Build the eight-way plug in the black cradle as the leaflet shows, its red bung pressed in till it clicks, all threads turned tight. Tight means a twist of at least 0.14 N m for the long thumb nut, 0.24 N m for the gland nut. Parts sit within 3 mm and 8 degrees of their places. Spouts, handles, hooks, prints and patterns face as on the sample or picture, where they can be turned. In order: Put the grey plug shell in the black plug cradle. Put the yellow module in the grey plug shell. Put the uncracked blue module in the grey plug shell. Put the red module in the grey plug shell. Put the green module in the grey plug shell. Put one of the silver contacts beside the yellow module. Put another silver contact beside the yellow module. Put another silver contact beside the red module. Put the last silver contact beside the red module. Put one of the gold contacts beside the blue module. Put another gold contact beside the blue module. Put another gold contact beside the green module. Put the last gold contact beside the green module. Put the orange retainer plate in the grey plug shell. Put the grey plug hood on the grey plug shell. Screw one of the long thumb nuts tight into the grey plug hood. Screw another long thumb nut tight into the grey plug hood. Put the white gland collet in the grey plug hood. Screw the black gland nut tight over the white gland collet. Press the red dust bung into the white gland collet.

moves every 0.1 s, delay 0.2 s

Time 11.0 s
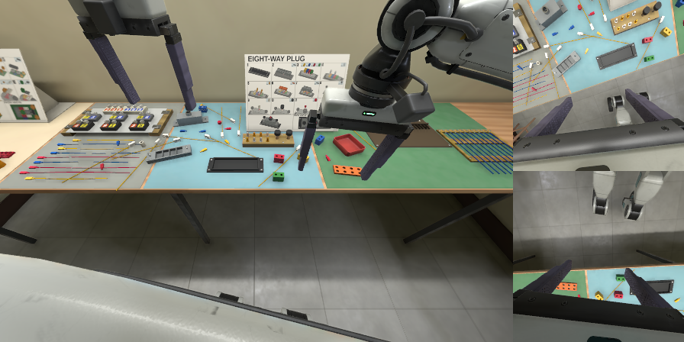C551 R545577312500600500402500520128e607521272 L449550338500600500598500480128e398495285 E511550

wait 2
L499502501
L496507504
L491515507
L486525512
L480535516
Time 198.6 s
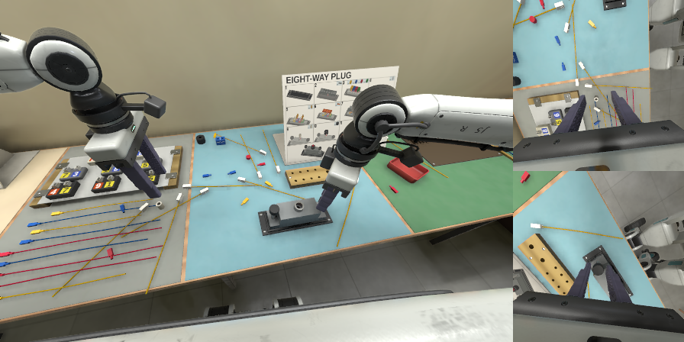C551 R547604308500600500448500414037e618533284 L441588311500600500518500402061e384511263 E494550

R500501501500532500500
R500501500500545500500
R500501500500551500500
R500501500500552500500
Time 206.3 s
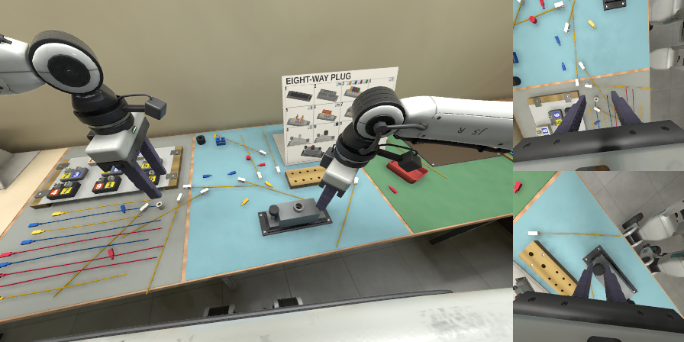C551 R547605308500600500436500423025e618534284 L441589311500600500518500402061e384512263 E494550

R500502500500552500500e499497500
R500502500500552500500
R500502500500552500500
R500502500500552500500
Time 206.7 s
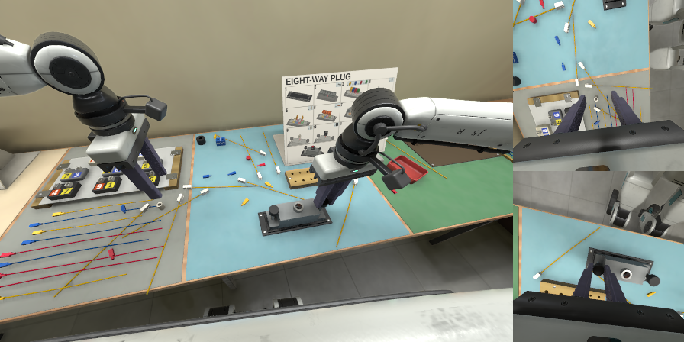C550 R547604308500600500401500484025e618533284 L441589311500600500518500402061e384512263 E494550

R500502500500552500500
R500502500500552500500
R500502500500552500500e498497501
R500502500500552500500
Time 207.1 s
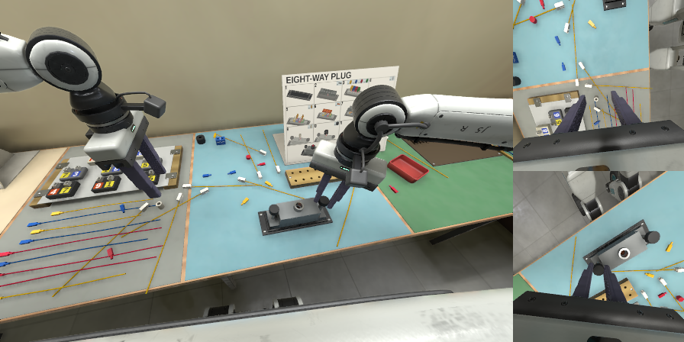C550 R547604308500600500419500558025e618533284 L441588311500600500518500402061e384511263 E494550

R501502500500552500500
R501502500500552500500
R500502500500552500500
R500502500500552500500
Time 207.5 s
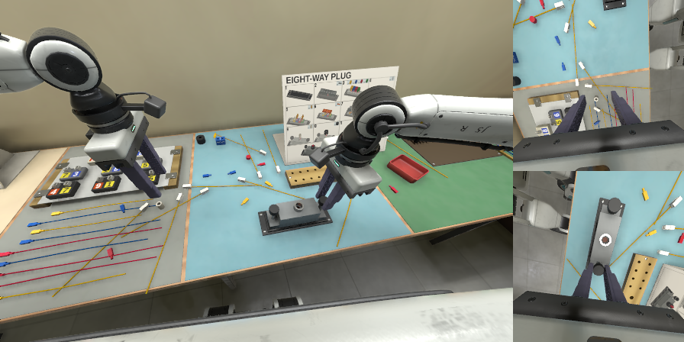C550 R547604308500600500484500599025e618532284 L441588311500600500518500402061e384511263 E494550

R500502500500552500500e501499500
R500502500500552500500
R500502500500552500500
R500502500500552500500e500498500
